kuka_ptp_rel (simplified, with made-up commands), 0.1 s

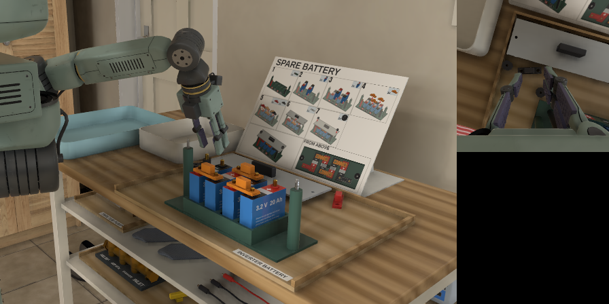R joints -69 99 70 123 95 94 -70, 699 67 109, 40 11 -91, 26 -96 0, 40. Torso joints 604. Base. Camera -85 -820 471, 65 69 -31, 73 -68 2

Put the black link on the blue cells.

PTP_REL {A1 -0.10, A2 -0.55, A3 1.39, A4 0.18, A5 1.40, A6 -0.64, A7 -0.39}
